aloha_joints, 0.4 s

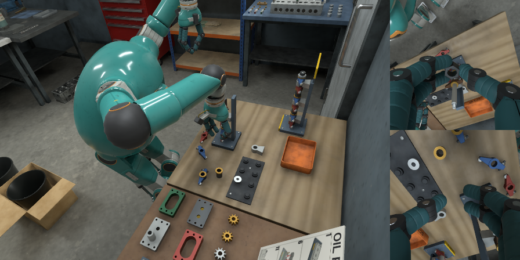R joints 138 89 -104 130 -70 75 105, 393 -225 184, 3 7 -100, -75 66 3, 20, tips 0 -19 144, 12 18 146, -12 18 146. L joints 155 60 -79 115 -41 94 131, 295 57 371, -2 0 -100, 76 65 -1, 7, tips 0 12 145, 12 -11 145, -12 -13 147. Torso joints 406. Base. Camera 431 -844 780, -14 72 -68, 99 9 -10
[2.711, 1.052, -1.377, 1.998, -0.721, 1.641, 2.283, 0.06, 0.000, 0.012, 0.145, 0.012, -0.011, 0.145, -0.012, -0.013, 0.147, 2.417, 1.559, -1.813, 2.260, -1.218, 1.307, 1.828, 0.16, 0.000, -0.019, 0.144, 0.012, 0.018, 0.146, -0.012, 0.018, 0.146, 0.406, 0.000, 0.000, 0.000]

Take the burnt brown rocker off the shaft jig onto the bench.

[2.715, 1.051, -1.375, 1.996, -0.719, 1.644, 2.283, 0.00, 0.000, 0.006, 0.143, 0.012, -0.007, 0.144, -0.012, -0.007, 0.144, 2.440, 1.326, -1.735, 2.193, -1.118, 1.240, 1.549, 0.18, 0.000, -0.021, 0.146, 0.012, 0.019, 0.146, -0.012, 0.019, 0.146, 0.405, 0.000, 0.000, 0.000]
